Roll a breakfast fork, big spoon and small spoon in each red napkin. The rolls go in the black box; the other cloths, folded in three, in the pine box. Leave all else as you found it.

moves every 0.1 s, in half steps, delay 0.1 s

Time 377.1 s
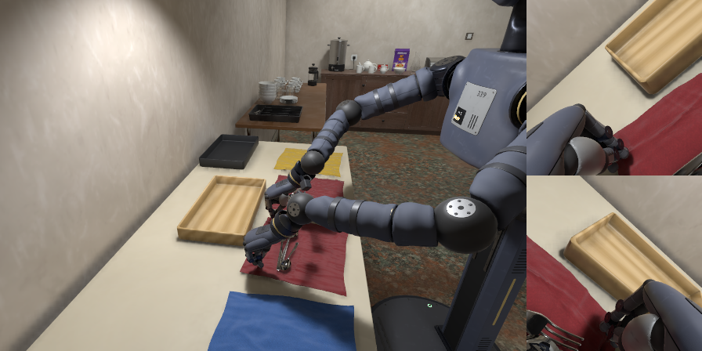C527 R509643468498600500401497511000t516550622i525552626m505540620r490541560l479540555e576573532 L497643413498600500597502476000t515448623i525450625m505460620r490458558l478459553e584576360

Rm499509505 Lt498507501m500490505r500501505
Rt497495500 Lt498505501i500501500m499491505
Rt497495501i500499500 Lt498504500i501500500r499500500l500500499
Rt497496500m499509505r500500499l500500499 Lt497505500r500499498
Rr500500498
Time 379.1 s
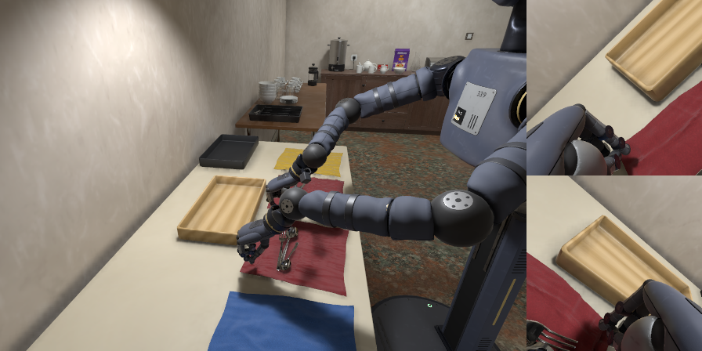C527 R510637468498600500402498517000t515548619i527552626m503546624r490541560l479540555e576572532 L493638413498600500595502469000t514452619i528449626m503451624r490459561l479460555e582573361

Rt495455506i500542501m498538507r498507542l502497525
Rt499448501i496544497m499549501r496542559l498517548
Rt502461498i496529497r495569546l492554545 Lm500499500
Ri497515496m502520496r498559519l491565522 Lt497502501
Rt502492498i497508497m502508497r502525502l496545500
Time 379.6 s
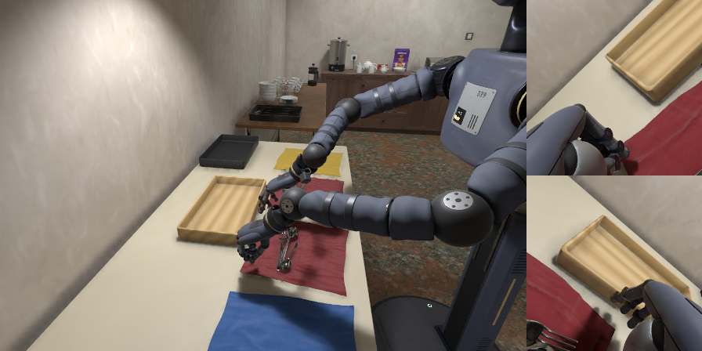C527 R510637468498600500402498517092t512491623i525600626m501598629r486589624l475571609e576572532 L493638413498600500595502469000t514453619i525452625m503452624r490459561l479460555e582573361

Rt501498500i497506498m502507497r502509498l499519494
Rt501500500i497503499l500507496
hold
Rt501500500
Rm501500500
Rt501500501 Lt497504501i501497501m499499501
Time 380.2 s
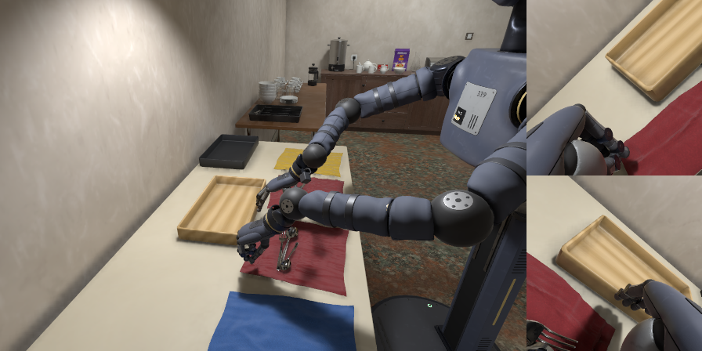C527 R510637468498600500402498517096t514488622i522606624m503607626r488607622l472603603e576572532 L493638413498600500595502469000t514452620i525452625m503451624r490459561l479460555e582573361

Lt496511503i503486503m500495502r500501502
Lt495528505i503465504m500478505r500504518l502504509
Lt495547503i500457501m499457504r498485550l501501532
Lt500550499i496456497m499451500r496447557l497474551
Lt503535497i496476497m500465497r497436540l489439540
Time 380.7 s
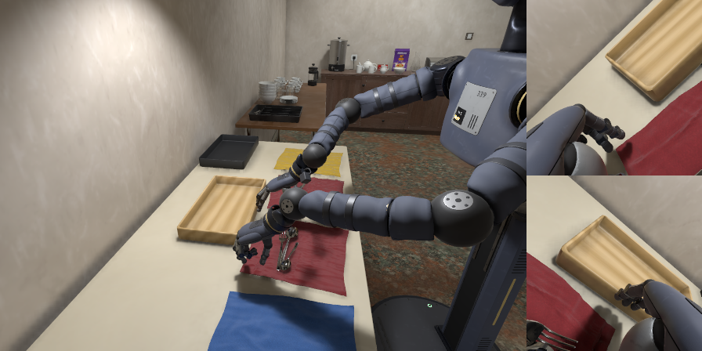C527 R510637468498600500402498517096t515488623i522606624m504607626r488607622l472603603e576572532 L493638413498600500595502469053t509487625i527417629m502420630r489458597l481464576e582573361

Lt503516498i496486497r499452512l492437515
Lt502505499i498492497m501493497r501479500l496464497
Lt502501500r500490498l501489495
Li499496499m501499499l500494497
Lm501500500l500495497
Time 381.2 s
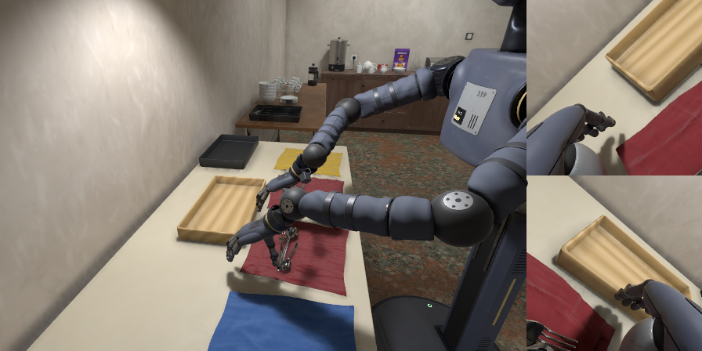C527 R510637468498600500402498517096t515488623i522606624m504607626r488607622l472603603e576572532 L493638413498600500595502469096t513512622i522398625m502393625r487395622l472401605e582573361

hold
Rt500509501i499490501m500495499r500495500l500495502 Lt501488502i499506501m501505500r500505500l500506503
R500500500t500516501i499483501m500488499r500488500l500490505 Lt501483502i500515501m501512500r500512500l500511505
R500502500i500485501m500488500r500489500l500489505 L500502500t501488502i500515501m501512500r500512500
Rt500505500i500494500m500487500r500489500l500495502 L500504500t501494500i500510500m500512500r500512500
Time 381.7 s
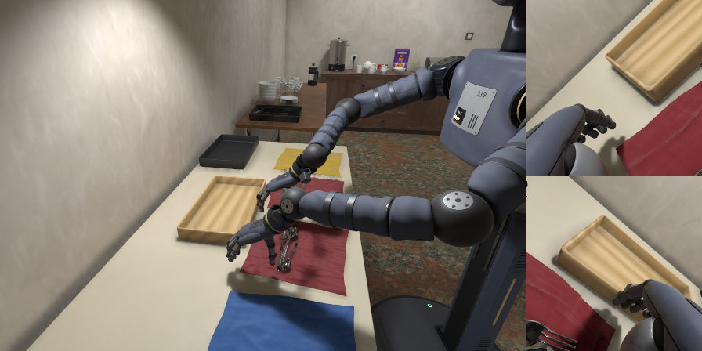C527 R510637468498600500402498517080t515500624i521593625m504598625r488599622l472594607e576572532 L493638413498600500595502469081t515500624i521406626m504402625r487402622l472407608e582573361

R500504500t500503500i500498500m500494500r500496500l500498501 L500508500t500497500m500505500r500505500
R500504500i500499500m500495500r500496500 L500508500t500497500m500505500r500504500
R500504500t500508500i500497500m500502500r500497500 L500510500t500495500i500502500m500501500
R500504500t500501500i500499500m500499500 L500510500t501488500i500506500m500503500
R500506500m500499500 L500510500t500496500i500501500m500501500
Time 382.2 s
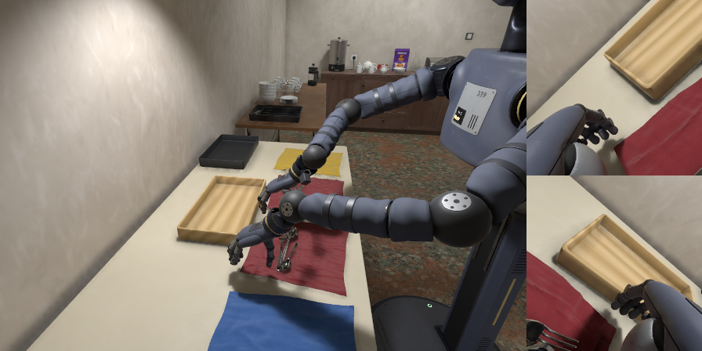C527 R510638468498600500402498517066t515507624i521588625m504590625r488590622l472591609e576572532 L493641413498600500595502469067t515493625i521413626m504410625r487410622l473411609e582574362

R500510500 L500510500t500503500i500498500
R498512501e498498497 L500510500
R498514501 L500510500t500505500
R498516501 L500510500
R500518500 L500510500
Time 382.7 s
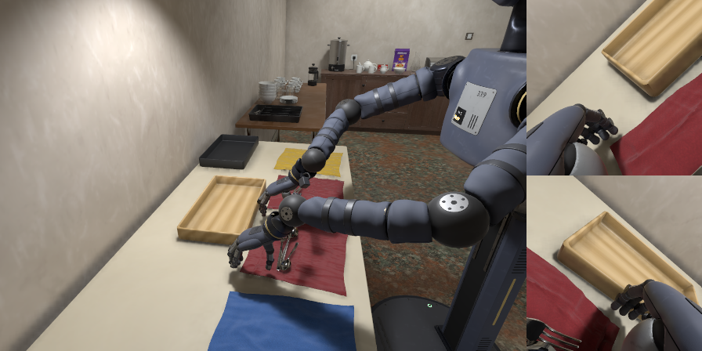C527 R510641468498600500402498517068t515506624i521588625m504589625r488589622l472591609e576572531 L493643413498600500595502469067t515494625i521412626m504411625r487411622l472411609e582575363

R497516499 L500508500
R498516501 L500508500
R500514500 L498506501
R500510500 L498504501
R500506500 L500502500
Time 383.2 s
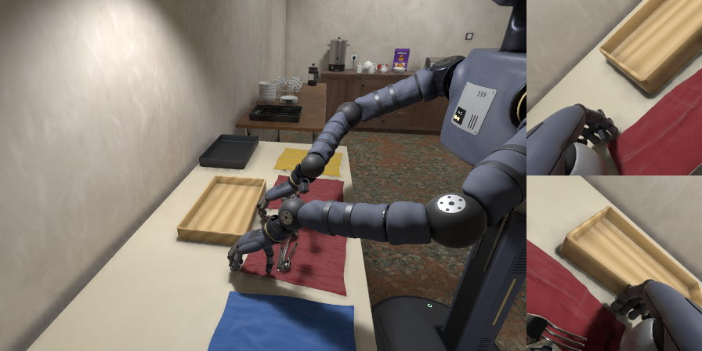C527 R509645468498600500402498517068t515505624i521588625m504589625r488589622l472591609e576575530 L493646413498600500595502469068t515494625i521412626m504411625r487411622l472411609e582576364

hold
R500500500
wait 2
R500502500 L500502500
R500504500 L501504502
R500506500499500498500 L501506502
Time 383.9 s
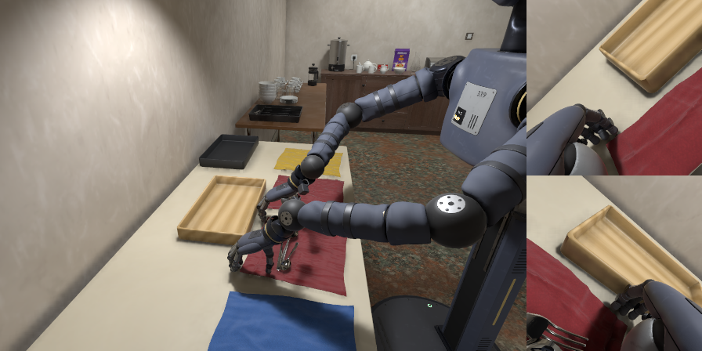C527 R509646468498600500402498517068t515505624i521588625m504589625r488589622l472591609e577575530 L493646413498600500595502469068t515494625i521412626m504411625r487411622l472411609e583576364

R498506501 L499508503501500497500
R498508501501500497500 L500508500
R500508500 L500508500
R500506500
R500504500 L500506500499500498500
